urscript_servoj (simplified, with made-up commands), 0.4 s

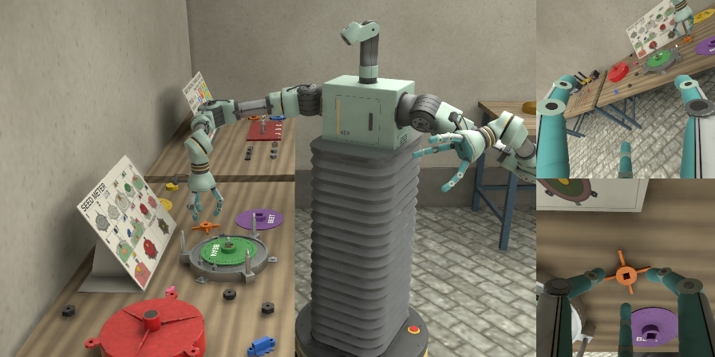R joints 77 60 -85 95 114 -102 -114, 490 -382 63, 0 0 -100, -100 -1 0, 66, tips 0 -41 147, 35 21 147, -35 20 147. L joints -28 61 61 135 -87 68 -132, 364 340 333, 71 -64 -29, -69 -72 -11, 142, tips 0 82 147, 71 -41 147, -71 -41 147. Torso joints 372. Base. Camera 1769 741 844, -77 -52 -37, -55 84 -3
right: servoj([1.3438, 1.0455, -1.4800, 1.6616, 1.9965, -1.7750, -1.9854])
right: rq_move(137)
right: set_thumb([0.000, -0.041, 0.147])
right: set_index([0.035, 0.021, 0.147])
right: set_middle([-0.035, 0.020, 0.147])
left: servoj([-0.4870, 1.0581, 1.0605, 2.3507, -1.5239, 1.1860, -2.3094])
left: rq_move(0)
left: set_thumb([0.000, 0.082, 0.147])
left: set_index([0.071, -0.041, 0.147])
left: set_middle([-0.071, -0.041, 0.147])
set_torso([0.372])
set_base([0.000, 0.000, 0.0000])

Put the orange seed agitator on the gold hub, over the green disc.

right: servoj([1.2436, 1.0207, -1.4734, 1.6278, 1.8916, -1.6728, -2.0319])
right: rq_move(136)
right: set_middle([-0.035, 0.021, 0.147])
